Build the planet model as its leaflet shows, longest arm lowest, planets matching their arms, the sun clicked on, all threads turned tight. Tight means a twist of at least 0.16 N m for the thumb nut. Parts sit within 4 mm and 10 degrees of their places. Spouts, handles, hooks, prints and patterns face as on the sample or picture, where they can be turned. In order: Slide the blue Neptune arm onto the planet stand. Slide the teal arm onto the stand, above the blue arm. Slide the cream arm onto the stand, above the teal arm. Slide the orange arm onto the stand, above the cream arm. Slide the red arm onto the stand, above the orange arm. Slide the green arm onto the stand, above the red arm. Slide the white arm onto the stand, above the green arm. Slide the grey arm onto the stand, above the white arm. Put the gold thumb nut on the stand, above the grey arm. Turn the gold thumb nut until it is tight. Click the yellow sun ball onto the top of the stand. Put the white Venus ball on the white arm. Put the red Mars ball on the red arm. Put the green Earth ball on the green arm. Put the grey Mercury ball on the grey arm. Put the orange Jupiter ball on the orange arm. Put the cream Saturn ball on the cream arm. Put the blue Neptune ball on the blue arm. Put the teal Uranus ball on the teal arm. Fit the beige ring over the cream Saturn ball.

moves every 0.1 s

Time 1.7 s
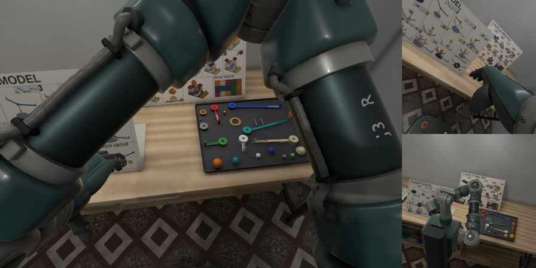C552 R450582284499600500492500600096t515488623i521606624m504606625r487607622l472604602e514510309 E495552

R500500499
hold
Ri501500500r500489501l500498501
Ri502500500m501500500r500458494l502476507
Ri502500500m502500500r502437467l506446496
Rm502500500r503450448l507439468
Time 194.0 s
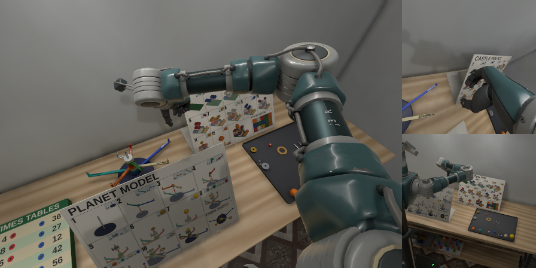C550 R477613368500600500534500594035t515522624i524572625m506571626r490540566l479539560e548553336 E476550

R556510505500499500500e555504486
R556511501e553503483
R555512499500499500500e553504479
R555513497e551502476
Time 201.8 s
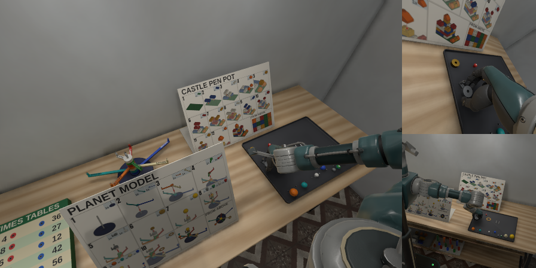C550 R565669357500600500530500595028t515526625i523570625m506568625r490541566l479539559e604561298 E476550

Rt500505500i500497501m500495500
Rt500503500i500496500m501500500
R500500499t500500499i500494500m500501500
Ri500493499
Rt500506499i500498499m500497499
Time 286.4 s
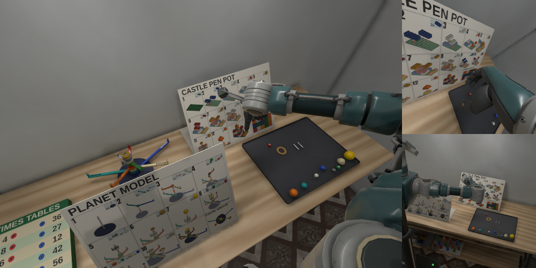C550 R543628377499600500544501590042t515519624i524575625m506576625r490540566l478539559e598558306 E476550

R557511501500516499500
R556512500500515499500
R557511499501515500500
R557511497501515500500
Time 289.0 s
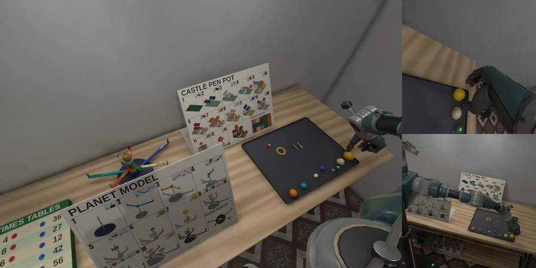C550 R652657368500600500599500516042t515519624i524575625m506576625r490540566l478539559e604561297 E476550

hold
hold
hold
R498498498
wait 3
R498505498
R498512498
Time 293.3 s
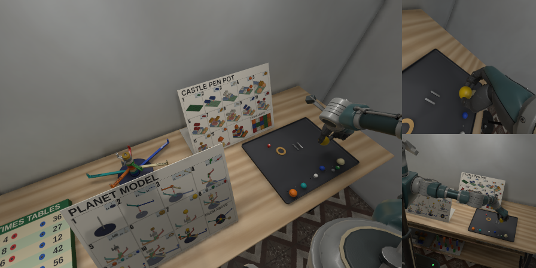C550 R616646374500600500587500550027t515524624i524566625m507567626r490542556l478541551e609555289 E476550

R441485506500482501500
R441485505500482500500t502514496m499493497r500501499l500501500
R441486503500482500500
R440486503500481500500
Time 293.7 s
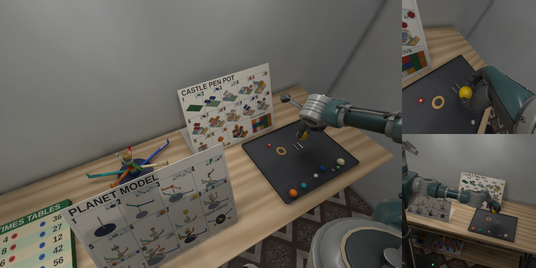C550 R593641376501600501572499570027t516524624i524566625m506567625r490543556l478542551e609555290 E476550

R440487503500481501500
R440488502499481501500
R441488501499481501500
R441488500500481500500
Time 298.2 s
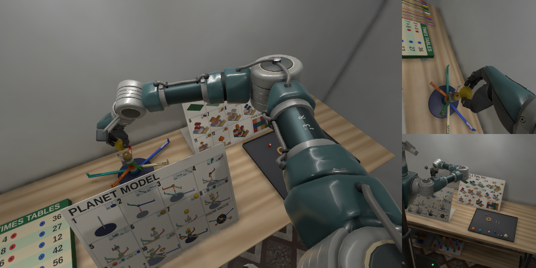C550 R430621348500600500407500536027t515524624i524566626m506567625r490543556l478542551e535559337 E476550

R501512498
R501515499
R500514499
R499511498
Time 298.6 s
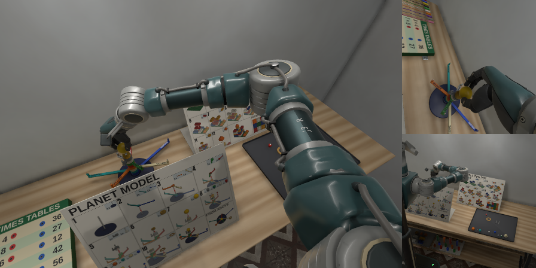C550 R431626348500600500407500536027t515524624i524566626m506567625r490543556l478542551e535562336 E476550

R499509498
R500507499t502514497i499493498
R500507499
R500504499
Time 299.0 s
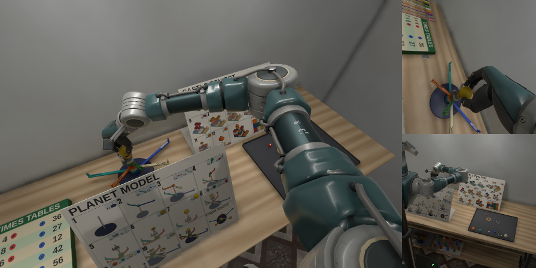C550 R431630348500600500407500536027t515524624i524566626m506567625r490543556l478542551e535564336 E476550

hold
hold
R500504499t502517496i499492498m500492497
R500507499t503526492i498487496m500487495r500500501
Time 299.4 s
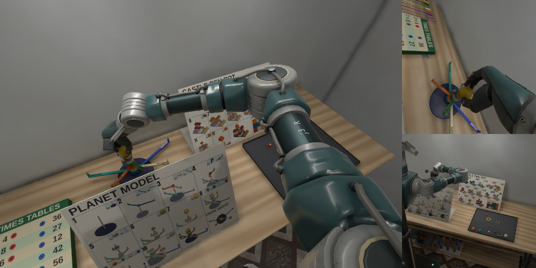C550 R430630348500600500407500536027t516524624i524566625m506567625r490543556l478542551e535565336 E476550

R500509498t503529490i498486495m500486494
R500511498t503530490i498485495m499485494
R501513498r500500499
R501515499t502530490m499486495
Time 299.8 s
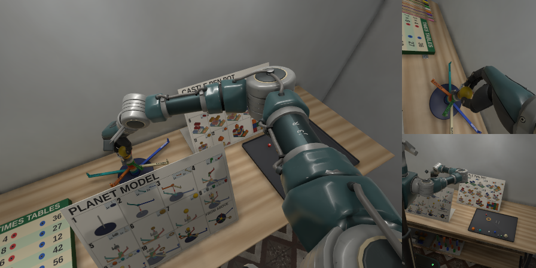C550 R430630349499600500407499536026t516525624i523565625m506566625r490543556l478542551e534565337 E476550

R501515499
R501515499
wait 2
R501517499
R501518499
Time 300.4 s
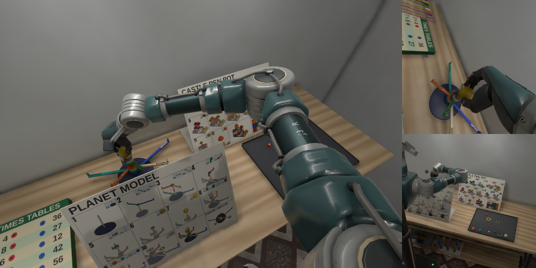C550 R429630349499600500407499536026t515524624i523564625m505566625r490543556l478542551e533566337 E476550

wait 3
R502519499
R502520499
R502521499
hold
hold
R501516499e501504499
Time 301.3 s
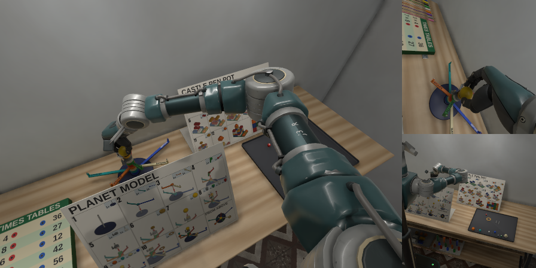C550 R429631349499600501407499536026t515524624i523564625m505566624r490543556l478542551e533566338 E476550

R501512499e500500500
R501508499
R502504499
R501500499
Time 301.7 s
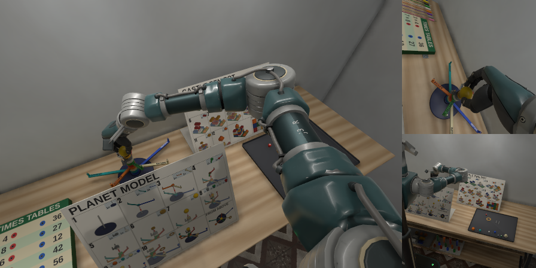C550 R430630348500600500407500536026t515524624i523564625m505566625r490543556l478542551e534564337 E476550

R501497499
R501496499
hold
hold
hold
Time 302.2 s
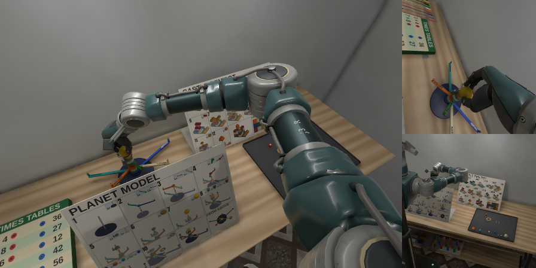C550 R431630348500600500407500536025t515525624i524565625m505566626r490543556l478542551e535564336 E476550

hold
R500499499t501515496i499492498m500492497
R500500499t500499500i500499500m500499500
R500499499t500499500i500501500m500501500
R500497499t500499500i500502500m500501500
R500492499t500499500i500502500m500502500
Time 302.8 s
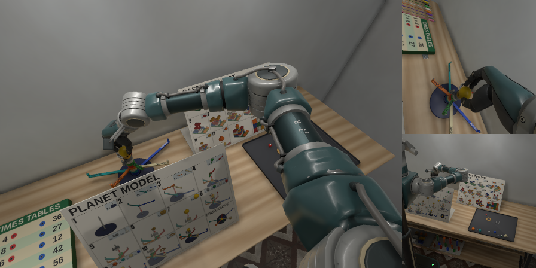C550 R431629348500600500407500536029t516524624i524567626m505568626r490543556l478542551e535564336 E476550

R500488498t500497500i500502500m500503500
R499485498t500495500i500505500m500505500r500499504l501498502
R499486498t499497500i500505500l500499502
R499490498m501503499r500498507l500499504
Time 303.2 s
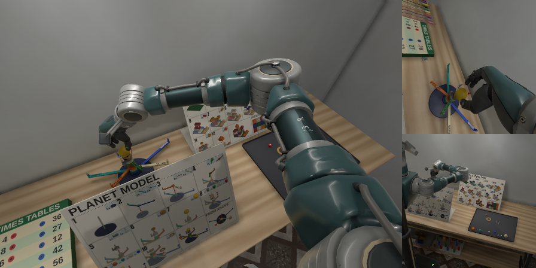C550 R431623348500600500407500536038t515520624i524572626m505573626r490542559l478541553e536561337 E476550

Rm501501499l500499503
Rr500500504l501498504
Rr500500502l501498503
Rr500500502l501499504
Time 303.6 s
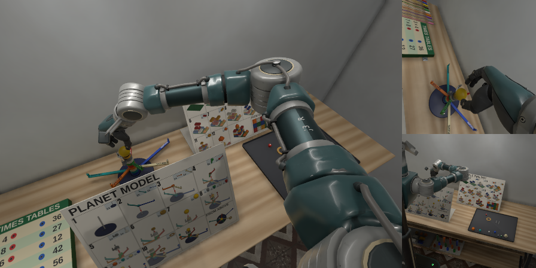C550 R431623348500600500407500536039t515520624i524573626m506574625r490541564l479539557e536561337 E476550

Rl500500502
R499499499t500503500i500496500m500498500r500500501l500501502
R499491499t500508500i500494500m500492500
R499482499t500507500i500494500m500491500
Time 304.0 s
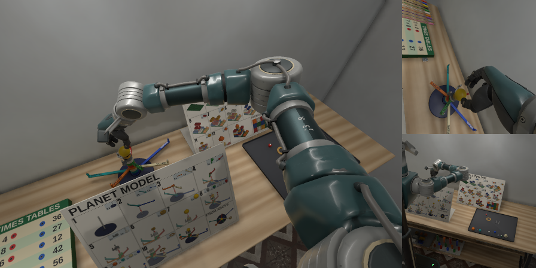C550 R430621348500600500407500536029t515524624i524569626m506569625r490541566l479539560e536560337 E476550

R500477499i500494500m500495500
R500479499t500504500m500497500
R500487499t500502500
R499495498t501511497i499494498m500494498r500500499l500500498
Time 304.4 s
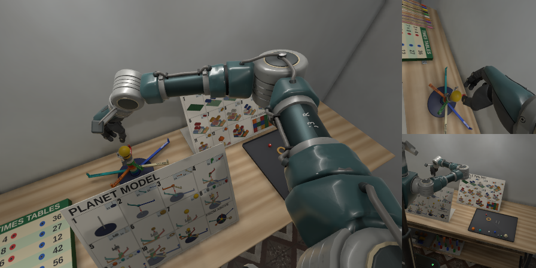C550 R431614348500600500407500536020t515529624i524564626m506564625r490541566l479539560e536557337 E476550

Rt500501500i499499500m500499500r500500501l500500499
Rt501509498i499495499m500496499r500500499l500500499
Rt499496501i500503500m500502501r500500501l501500501
Ri500503500 B499498499
B498492496
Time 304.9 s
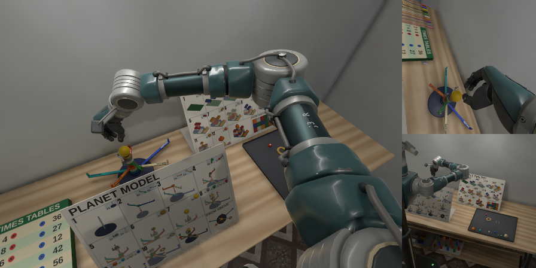C550 R431614348500600500407500536016t515532624i523563625m506563625r490541566l479539559e536557337 E476550

Rt500498501 B496482491
B493472486
B490463482
B488456478
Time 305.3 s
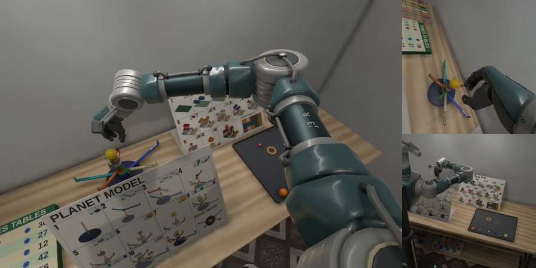C550 R431614348500600500407500536019t515530625i523564625m506563625r490541566l479539560e537557337 E476550

B486450475
B485447473
B484445473
B485444472
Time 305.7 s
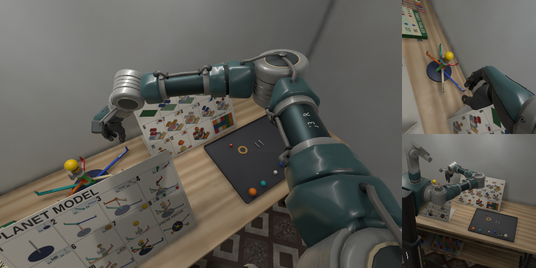C550 R431614348500600500407500536019t515530625i523564625m506563625r490541566l479539560e536557337 E476550

B485445473
B486448474
B487453477
B489460479
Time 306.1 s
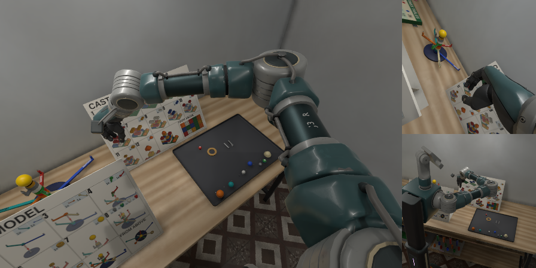C550 R430614348500600500407500536019t515530625i523564625m506563625r490541566l479539560e535557337 E476550

B491467483
B494476488
B496485493
hold
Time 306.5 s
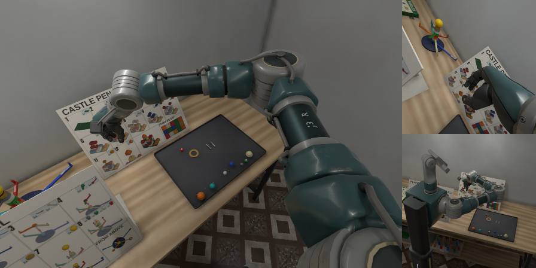C550 R430614348500600500407500536019t515530625i523564625m506563625r490541566l479539560e534557337 E476550

hold
hold
hold
hold
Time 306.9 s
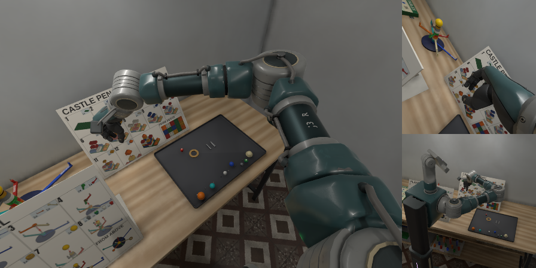C550 R430615348500600500407500536019t515530625i523564625m506563625r490541566l479539560e536557337 E476550

R502499499
Re500498500
hold
hold
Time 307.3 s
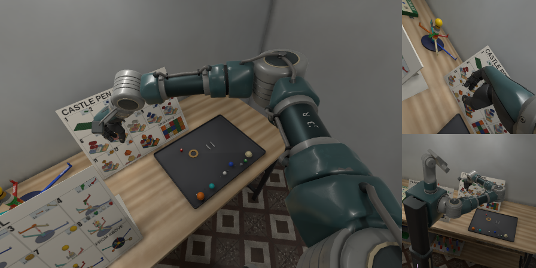C550 R431615348500600500407500536019t515530625i523564625m506563625r490541566l479539560e536557337 E476550

hold
R507503498500502500500
R516506498500505500500
R530512499500508500500
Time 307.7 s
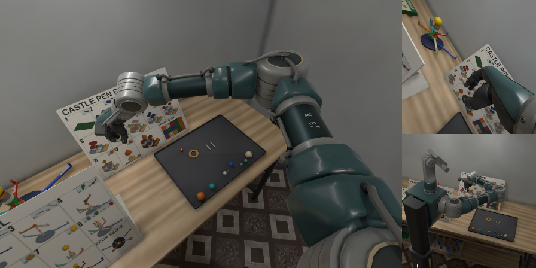C550 R434616348500600500408500538019t515530625i523564625m506563625r490541566l479539560e539557337 E476550

R540516499500511500500
R548521498500513500500
R552523498500513500500e543508490
R553524498500513499500e546509487
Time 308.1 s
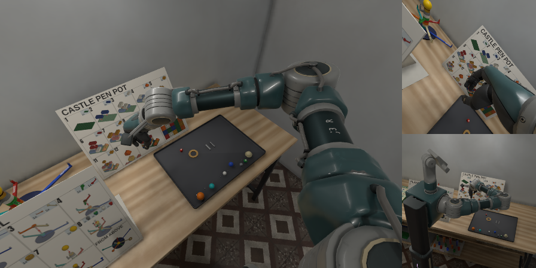C550 R451624348499600500415499553019t515530625i523564625m506563625r490541566l479539560e555561334 E476550

R553523498500512499500e545510484
R553523498500512499500e545511481
R553523499500511500500e543506479
R553524498500510500500
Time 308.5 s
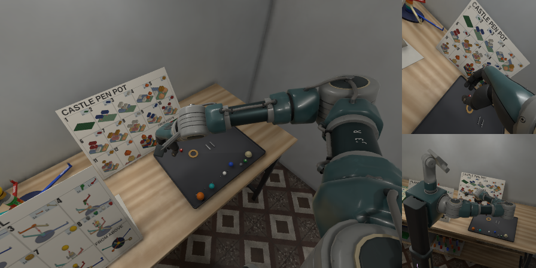C550 R473633348500600500425500566019t515530625i523564625m506563625r490541566l479539560e572565327 E476550

R553524498500509499500
R553525498500508499500
R552525499500508500500
R552525499500507500500
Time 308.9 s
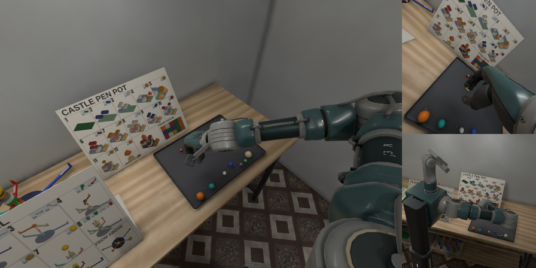C550 R494643348500600500433500575019t515530625i523564625m506563625r490541566l479539560e588566316 E476550

R552525498500506500500
R549526498500505499500
R544525499500505499500
R531522499
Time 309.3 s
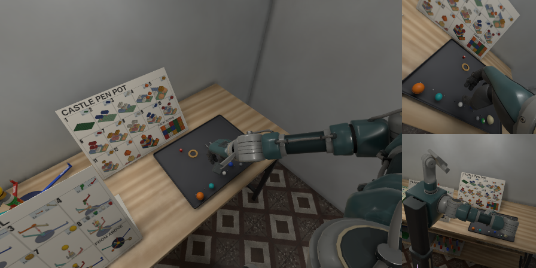C550 R513654348500600500439500580019t515530625i523564625m506563625r490541566l479539560e598565306 E476550

R518517499
R507510499
hold
hold
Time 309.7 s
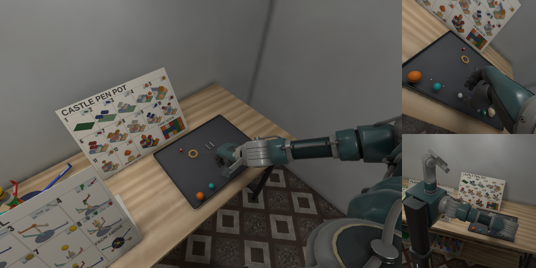C550 R518659348500600500440500580019t515530625i523564625m506563625r490541566l479539560e599566304 E476550

R499499498500501500500
hold
hold
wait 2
R502506498
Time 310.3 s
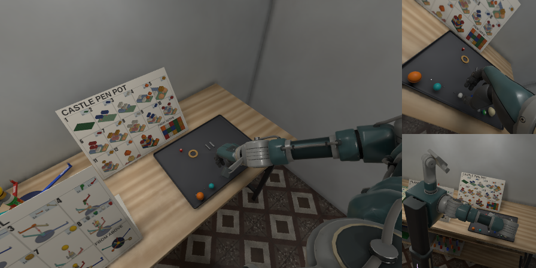C550 R518659348500600500441500581019t515530625i523564625m506563625r490541566l479539560e599566304 E476550

R504513497
R504520497
R502521498e494508505
R500518498e495506505
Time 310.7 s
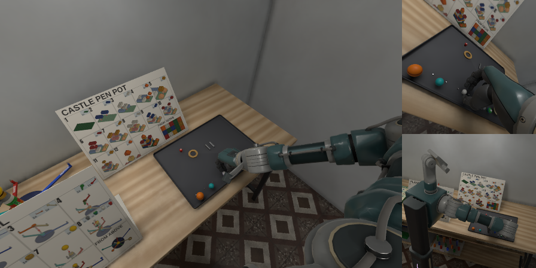C550 R520667348500600499441501581019t515530625i523564625m506563625r490541566l479539560e598568305 E476550

R500512499
R500506499
hold
R499500498
hold
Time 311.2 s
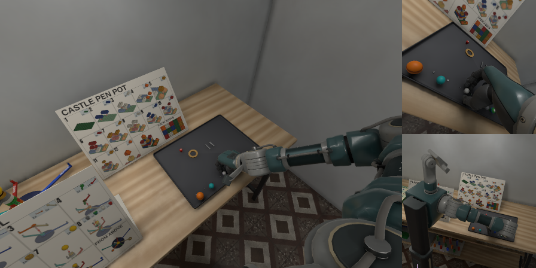C550 R520669348500600500441500581019t515530625i523564625m506563625r490541566l479539560e597570306 E476550

hold
Rt500506500i500496500m500496500
hold
Rt500506500i500496500m500495500
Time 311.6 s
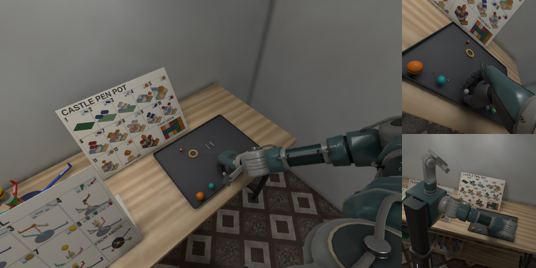C550 R520669348500600500441500581011t515535625i523561625m506560625r490541566l479539560e597570306 E476550

Rt500505500i500496500m500495500
Rt500500499i500496500m499500500
Rt500500499i500498500
Rt500507498m500497499r500500499l500500499
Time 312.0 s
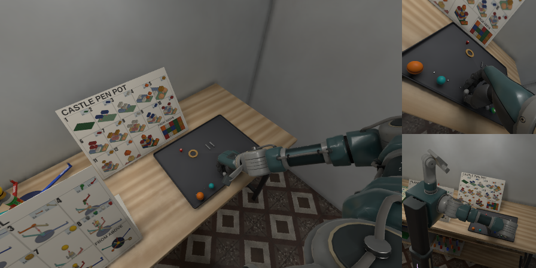C550 R520669348500600500441500581009t515534624i524558625m506559625r490541566l479539560e597570306 E476550

Ri500500499r500500497l500500498
Rl500500497
Ri500499499r500500497
Rt500505499r500500497l500500498
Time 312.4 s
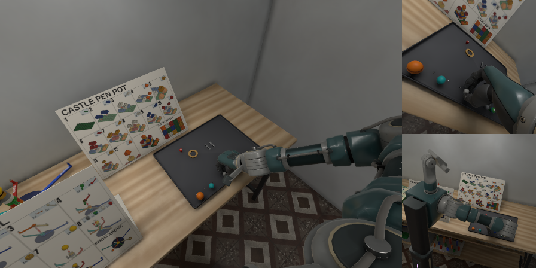C550 R520669348500600500441500581007t515537625i524559625m506559626r490540563l479539557e597570306 E476550

Rl500501498
hold
R499498499
R499491499
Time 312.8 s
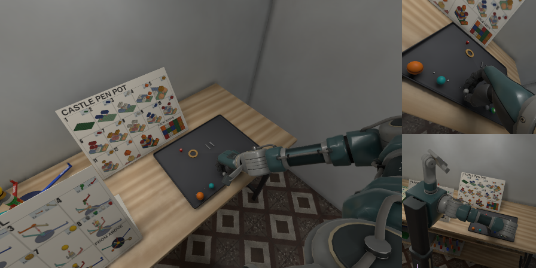C550 R520668348500600499441501581007t515537625i524559625m506558626r490541561l479540555e597570306 E476550

R497482500
R489470501
R480461503501501500500
R470457504501502500500
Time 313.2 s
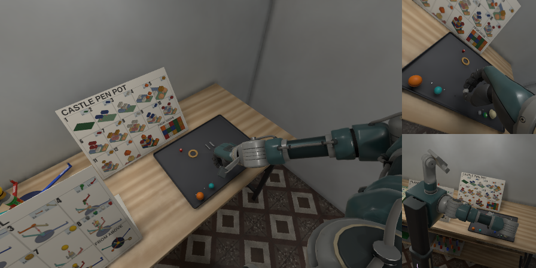C550 R514656349500600500441500581006t515537625i524559625m506558626r490541561l479540555e598566306 E476550

R464458505500503500500
R459461506500504500500t501504499i499498500r500501499e481497521
R457463507500504500500e475497525
R455465507500505499500e472498527
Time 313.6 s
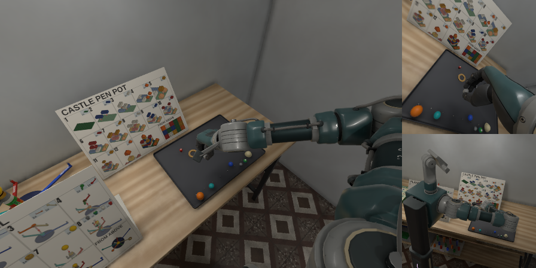C550 R499641351500600500446500584006t516537625i523559625m506558626r490541560l479540555e591565313 E476550

R454466507500506499500e467499528
R453467507500506500500e462498528
R453468507501507500500e460496527
R453469507501507500500
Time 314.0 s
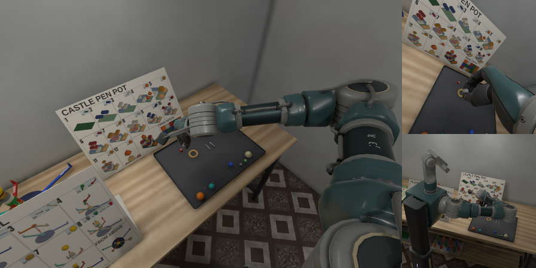C550 R480628354500600500454500589006t516537625i523559625m506558626r490541560l479540555e576564324 E476550

R452470507501508500500
R451471507500509500500
R452473507500510500500
R457478506501509500500e453492514
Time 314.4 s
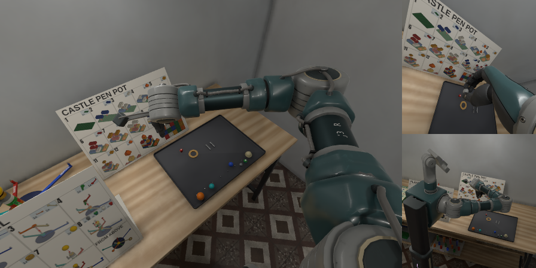C550 R461617357500600499465500594006t516537625i523559625m506558626r490541560l479540555e557563333 E476550

R465485505501507500500
R477493503501505500500
R487501501500503500500
hold
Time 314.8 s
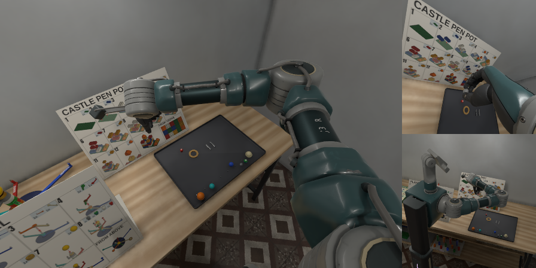C550 R453615359500600500471500596006t516537625i523559625m506558626r490541560l479540555e545561336 E476550

R498501499
hold
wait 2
B500501501
B503506508
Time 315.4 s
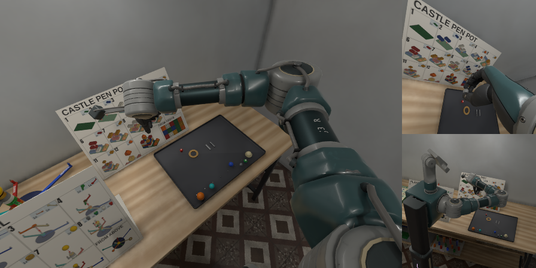C550 R453615359500600500471500596006t516537625i523559625m506558626r490541560l479540555e544561336 E476550

B508515523
B514527541
B518538557
B521546567
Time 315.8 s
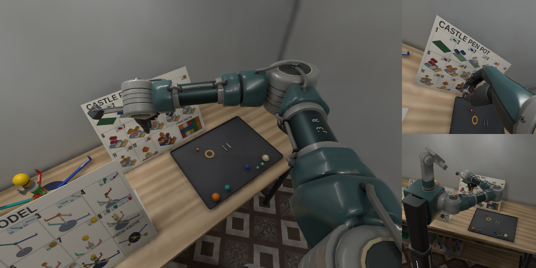C550 R451615359500600500471500596006t516537625i523559625m506558626r490541560l479540555e542562336 E476550

B523551574
B524552576
B523549573
B520544566
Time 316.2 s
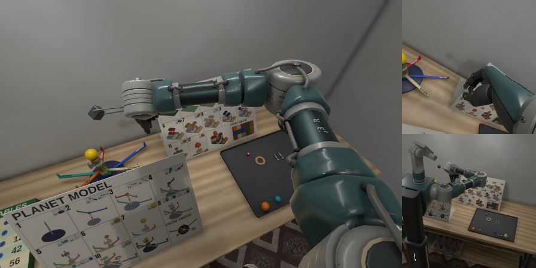C550 R453615358500600500471500596006t516537625i523559625m506558626r490541560l479540555e545561336 E476550

B517537555
B512527541
B507515523
hold
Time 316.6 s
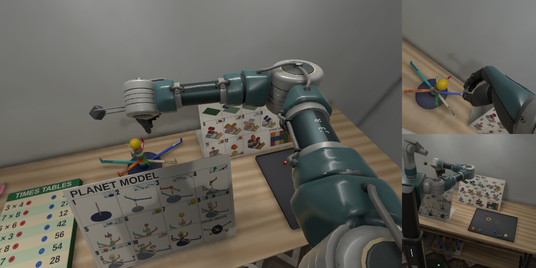C550 R454615358500600500471500596006t516537625i523559625m506558626r490541560l479540555e547561336 E476550

hold
hold
Rt499503498i500498499m500497498
hold
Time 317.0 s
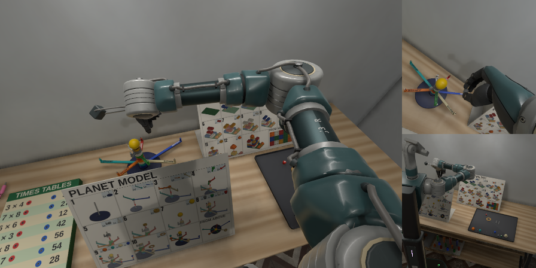C550 R453615359500600500471500596006t516537625i523559625m506558625r490541560l479540555e544561336 E476550

hold
hold
hold
hold
